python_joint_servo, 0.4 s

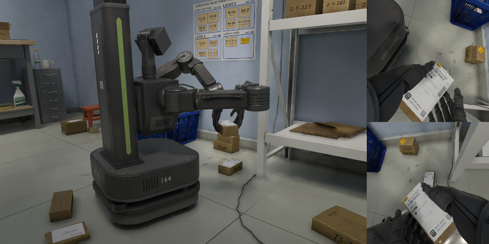R joints 92 49 -91 105 -65 71 -111, 435 -89 366, -66 53 -53, 67 10 -74, 22, tips 58 74 72, 26 105 94, 5 113 100, -17 106 95, -38 89 83. L joints 121 -12 -112 100 -84 81 81, 432 -87 365, 85 -6 -53, 42 -53 73, 22, tips 58 -74 73, 26 -105 95, 5 -112 100, -17 -105 95, -37 -88 83. Torso joints 58. Base. Camera -473 -1145 673, 51 83 -22, 85 -53 -3
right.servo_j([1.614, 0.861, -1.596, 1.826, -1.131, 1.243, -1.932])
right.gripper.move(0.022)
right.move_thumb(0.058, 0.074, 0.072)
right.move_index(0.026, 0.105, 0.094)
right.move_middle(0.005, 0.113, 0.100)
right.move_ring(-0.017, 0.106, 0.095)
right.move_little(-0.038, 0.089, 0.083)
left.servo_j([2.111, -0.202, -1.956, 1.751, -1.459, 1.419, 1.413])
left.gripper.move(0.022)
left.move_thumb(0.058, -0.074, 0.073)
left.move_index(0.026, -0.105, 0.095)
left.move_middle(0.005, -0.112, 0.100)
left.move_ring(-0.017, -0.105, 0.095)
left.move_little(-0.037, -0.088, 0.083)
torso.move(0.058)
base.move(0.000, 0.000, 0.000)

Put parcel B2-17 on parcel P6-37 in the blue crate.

right.servo_j([1.608, 0.858, -1.595, 1.829, -1.115, 1.245, -1.932])
right.gripper.move(0.007)
right.move_thumb(0.058, 0.073, 0.072)
right.move_index(0.025, 0.101, 0.097)
right.move_middle(0.005, 0.106, 0.104)
right.move_ring(-0.017, 0.098, 0.099)
right.move_little(-0.037, 0.087, 0.084)
left.servo_j([2.113, -0.202, -1.963, 1.751, -1.479, 1.409, 1.425])
left.gripper.move(0.007)
left.move_index(0.027, -0.102, 0.097)
left.move_middle(0.005, -0.107, 0.103)
left.move_ring(-0.017, -0.097, 0.100)
left.move_little(-0.037, -0.086, 0.084)
base.move(0.003, 0.007, 0.008)
